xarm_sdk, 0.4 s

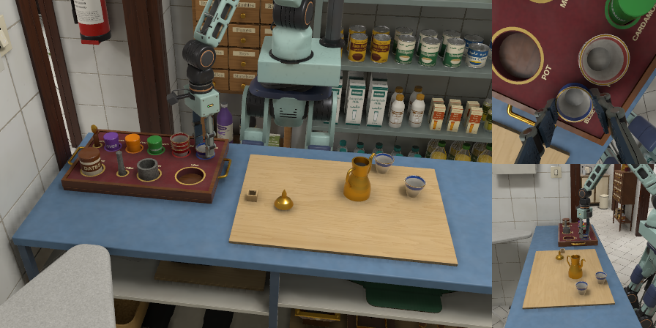R 435 -220 65, 1 0 -100, -75 -66 0, 51. Base. Camera 1681 76 904, -81 -11 -58, -14 99 0
arm.set_servo_cartesian([434.6, -220.2, 65.2, -179.8, -0.2, -48.3])
arm.set_gripper_position(317)
base.move(0.0, 0.0, 0.0)

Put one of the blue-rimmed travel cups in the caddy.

arm.set_servo_cartesian([434.5, -220.2, 65.2, -179.9, -0.2, -48.3])
arm.set_gripper_position(398)
base.move(0.1, 0.0, 0.0)
